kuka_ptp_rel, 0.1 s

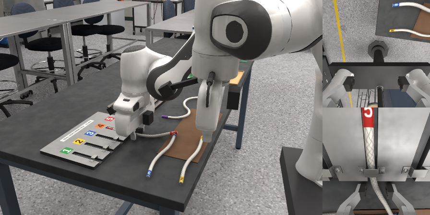R joints 5 27 8 112 -5 42 26, 664 -226 17, 0 0 -100, -17 -99 0, 34. L joints 35 -13 7 132 2 61 41, 409 39 220, 0 0 -100, 0 -100 0, 80. Camera 367 597 511, 23 -88 -42, -97 -25 0

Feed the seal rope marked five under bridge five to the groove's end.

; hold
